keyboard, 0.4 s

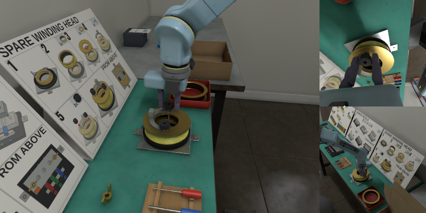R 39 316 472, 1 100 -1, 96 -1 -27, 31. Camera 1171, 0 56 83, 100 1 0

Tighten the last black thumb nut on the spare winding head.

> w1 q6
